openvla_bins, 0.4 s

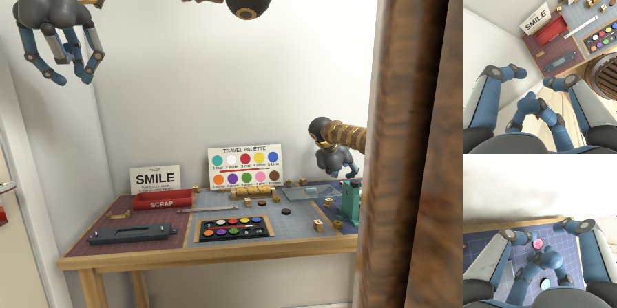R 443 80 1010, 51 58 64, 71 14 -69, 30, tips 0 -22 179, 50 0 179, 0 27 178, 26 0 113. L -359 -177 570, -5 80 60, 96 -12 24, 30, tips 0 22 179, 50 0 179, 0 -27 179, 26 0 114. Camera 402, -6 -97 -25

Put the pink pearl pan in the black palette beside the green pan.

129 131 130 129 129 127 39 128 128 128 128 128 128 128 128 128 128 128 128 128 128 128 128 128 128 38 128 128 128 128 128 128 128 128 128 128 128 128
